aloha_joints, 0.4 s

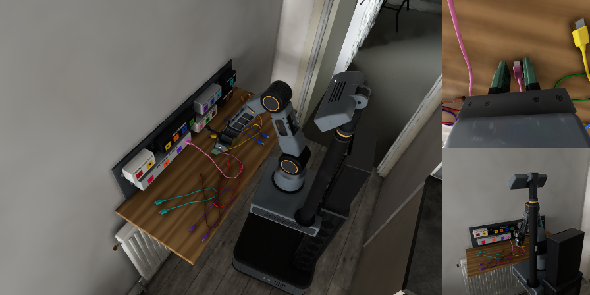R joints 9 18 134 69 9 -87, 459 -36 927, 43 9 -90, 19 -98 -1, 26. Torso joints 528. Base. Camera 35 859 2099, 26 -59 -76, -92 -40 0
[0.162, 0.322, 2.335, 1.205, 0.166, -1.514, 0.28, 0.528, 0.000, 0.000, 0.000]

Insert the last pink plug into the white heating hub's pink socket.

[0.183, 0.313, 2.395, 1.508, 0.163, -1.841, 0.28, 0.528, 0.000, 0.000, 0.000]
